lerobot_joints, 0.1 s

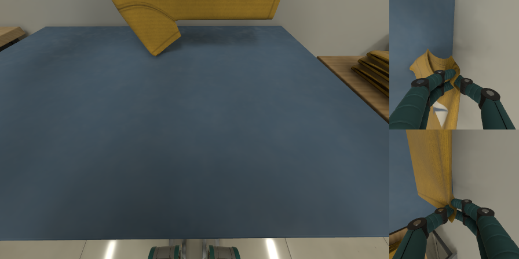R joints 95 56 -58 80 67 -78 45, 672 -211 360, 65 1 -76, 76 0 65, 0, tips 0 -9 145, 12 3 147, -12 4 146. L joints 100 59 -68 80 -108 73 46, 673 224 357, 64 1 -77, 77 1 64, 0, tips 0 8 145, 12 -5 146, -12 -6 146. Torso joints 483. Base. Head 0 55. Camera 180 0 228, 57 0 -82, 0 -100 0
{"right_j1.pos": 94.9, "right_j2.pos": 55.8, "right_j3.pos": -58.4, "right_j4.pos": 80.0, "right_j5.pos": 67.3, "right_j6.pos": -77.9, "right_j7.pos": 44.8, "right_grip.pos": 0, "right_thumb_x.pos": 0.0, "right_thumb_y.pos": -8.6, "right_thumb_z.pos": 145.2, "right_index_x.pos": 11.5, "right_index_y.pos": 3.0, "right_index_z.pos": 146.6, "right_middle_x.pos": -11.5, "right_middle_y.pos": 4.1, "right_middle_z.pos": 146.4, "left_j1.pos": 99.7, "left_j2.pos": 58.8, "left_j3.pos": -68.1, "left_j4.pos": 80.0, "left_j5.pos": -107.8, "left_j6.pos": 73.1, "left_j7.pos": 46.3, "left_grip.pos": 0, "left_thumb_x.pos": 0.0, "left_thumb_y.pos": 7.5, "left_thumb_z.pos": 145.1, "left_index_x.pos": 11.5, "left_index_y.pos": -5.3, "left_index_z.pos": 146.1, "left_middle_x.pos": -11.5, "left_middle_y.pos": -6.3, "left_middle_z.pos": 146.2, "t1.pos": 483.2, "forward.pos": 0.0, "left.pos": 0.0, "turn_left.pos": 0.0, "pan.pos": 0.0, "tilt.pos": 55.0}

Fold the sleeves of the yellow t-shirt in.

{"right_j1.pos": 95.9, "right_j2.pos": 55.9, "right_j3.pos": -57.7, "right_j4.pos": 79.8, "right_j5.pos": 66.1, "right_j6.pos": -77.4, "right_j7.pos": 44.7, "right_grip.pos": 0, "right_thumb_x.pos": 0.0, "right_thumb_y.pos": 20.7, "right_thumb_z.pos": 126.7, "right_index_x.pos": 11.5, "right_index_y.pos": -20.7, "right_index_z.pos": 132.9, "right_middle_x.pos": -11.5, "right_middle_y.pos": -18.2, "right_middle_z.pos": 133.1, "left_j1.pos": 100.6, "left_j2.pos": 59.2, "left_j3.pos": -67.6, "left_j4.pos": 79.9, "left_j5.pos": -109.0, "left_j6.pos": 72.5, "left_j7.pos": 46.3, "left_grip.pos": 0, "left_thumb_x.pos": 0.0, "left_thumb_y.pos": -21.1, "left_thumb_z.pos": 126.9, "left_index_x.pos": 11.5, "left_index_y.pos": 17.2, "left_index_z.pos": 134.1, "left_middle_x.pos": -11.5, "left_middle_y.pos": 16.6, "left_middle_z.pos": 133.9, "t1.pos": 483.2, "forward.pos": 0.0, "left.pos": 0.0, "turn_left.pos": 0.0, "pan.pos": 0.0, "tilt.pos": 54.9}
